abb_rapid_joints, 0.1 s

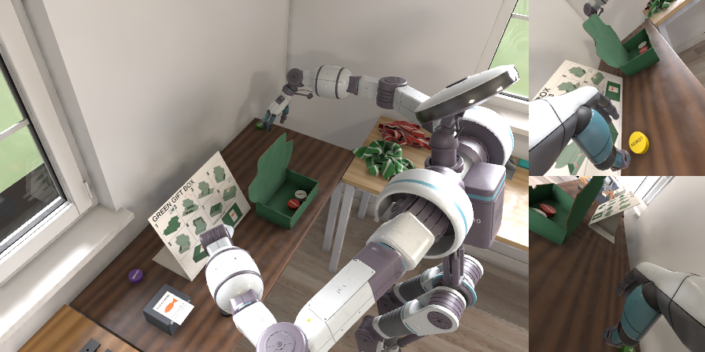R joints 91 38 -79 50 114 -62 -82, 900 -328 121, 17 -5 -98, 20 98 -1, 70, tips 21 13 153, 30 103 154, 6 103 154. L joints 44 77 -43 111 87 -43 -38, 597 399 112, 16 9 -98, -53 85 -1, 70, tips 22 -13 153, 30 -103 155, 6 -103 154. Torso joints 516. Base. Camera -73 1025 1361, 44 -57 -69, -79 -62 1
T_ROB_R: MoveAbsJ [90.7,38.4,-79.1,49.5,113.7,-62.1,-82.3], vmax, fine, tool0;
T_ROB_R: g_MoveTo 70.4;
T_ROB_R: Set_thumb [21.0,12.5,152.8];
T_ROB_R: Set_index [29.9,103.4,154.4];
T_ROB_R: Set_middle [5.8,103.3,154.3];
T_ROB_L: MoveAbsJ [44.1,77.2,-42.7,111.0,86.6,-42.8,-38.5], vmax, fine, tool0;
T_ROB_L: g_MoveTo 69.8;
T_ROB_L: Set_thumb [21.5,-12.9,153.0];
T_ROB_L: Set_index [29.8,-103.1,154.8];
T_ROB_L: Set_middle [5.8,-103.1,154.3];
Set_torso [516.2];
Set_base [0.0,0.0,0.0];

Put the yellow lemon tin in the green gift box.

T_ROB_R: MoveAbsJ [90.7,38.3,-79.1,49.5,113.7,-62.1,-82.3], vmax, fine, tool0;
T_ROB_R: g_MoveTo 70.9;
T_ROB_R: Set_thumb [21.1,12.8,153.0];
T_ROB_R: Set_index [29.8,104.1,154.6];
T_ROB_R: Set_middle [5.9,103.5,154.3];
T_ROB_L: MoveAbsJ [44.6,76.5,-45.1,109.9,85.9,-41.1,-38.9], vmax, fine, tool0;
T_ROB_L: Set_thumb [21.6,-12.6,153.0];
T_ROB_L: Set_index [29.6,-102.8,154.8];
T_ROB_L: Set_middle [5.8,-103.3,154.3];
